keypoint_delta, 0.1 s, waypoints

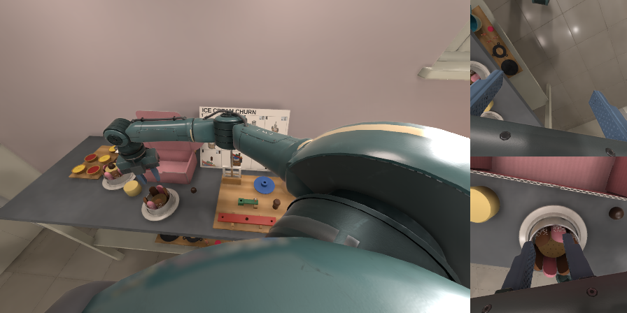R -309 463 351, 1 100 0, 95 -1 31, 36. L -353 194 -43, 0 100 1, -73 0 -69, 110. Base. Head -43 45. Camera 580, 0 70 71, 100 0 0

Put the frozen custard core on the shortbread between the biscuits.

R484500507464500503534500497 L500500501500500498500501498 B500500500 E503499
